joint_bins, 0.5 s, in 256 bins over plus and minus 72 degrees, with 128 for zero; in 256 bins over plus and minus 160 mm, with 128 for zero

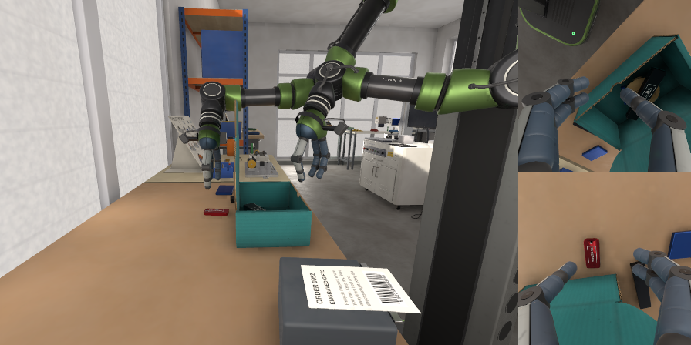R joints 15 24 63 39 -82 94, 612 -297 94, 0 -1 -100, -39 -92 0, 73, tips 0 -46 146, 12 45 147, -12 45 146. L joints -54 10 89 -38 -87 -107, 404 -118 132, 0 0 -100, 93 36 0, 40, tips 0 30 145, 12 -28 146, -12 -28 146. Torso joints 808. Base. Camera 756 388 271, -38 -90 -22, -92 39 1

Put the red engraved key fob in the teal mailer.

129 126 132 128 127 128 148 128 128 128 128 128 128 128 128 128 127 127 129 127 127 129 81 128 128 128 128 128 128 128 128 128 128 121 124 129
